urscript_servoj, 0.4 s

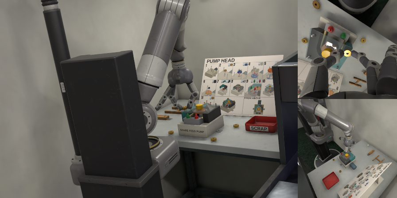R joints 45 28 63 109 -49 71 -95, 547 42 130, 0 0 -100, -25 97 0, 19, tips 0 -22 176, 30 120 162, 0 20 178, -30 120 162. Torso joints 655. Camera -987 -661 597, 84 48 -24, 46 -87 -16
servoj([0.7921, 0.4934, 1.0911, 1.9090, -0.8487, 1.2330, -1.6518])
rq_move(223)
set_thumb([0.000, -0.022, 0.176])
set_index([0.030, 0.120, 0.162])
set_middle([0.000, 0.020, 0.178])
set_ring([-0.030, 0.120, 0.162])
set_torso([0.655])

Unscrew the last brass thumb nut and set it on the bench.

servoj([0.8733, 0.5840, 1.2297, 1.9084, -0.9840, 1.2971, -2.3938])
rq_move(247)
set_thumb([0.000, -0.011, 0.172])
set_index([0.030, 0.121, 0.161])
set_middle([0.000, 0.003, 0.171])
set_ring([-0.030, 0.121, 0.161])
